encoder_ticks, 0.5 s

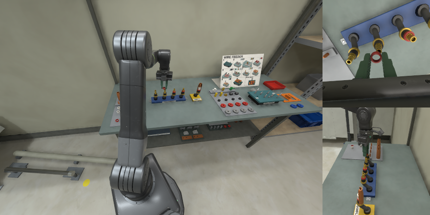R joints 36 41 62 0 76 2, 494 -400 153, 0 0 -100, -62 -78 0, 22. Torso joints 431. Base. Camera -97 -43 620, 62 -35 -70, -49 -87 0
2460,2519,2756,2048,2918,2071,22,431,0,0,2048

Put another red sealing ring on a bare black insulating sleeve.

2470,2530,2745,2048,2917,2076,0,431,0,0,2048
